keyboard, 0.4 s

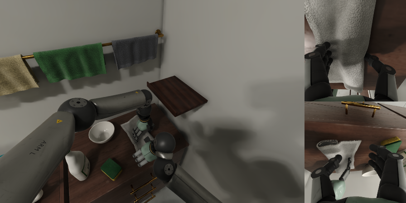R -36 617 289, -34 90 26, -75 -10 -65, 69, tips 0 -44 145, 23 43 146, 0 43 146, -23 43 147. L -45 682 456, -2 100 5, 88 -1 48, 82, tips 0 31 144, 23 -69 147, 0 -69 147, -23 -69 147. Base. Head -8 42. Camera 706, 0 67 74, 100 0 0

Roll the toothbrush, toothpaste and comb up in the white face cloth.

L> d2 r16 x1
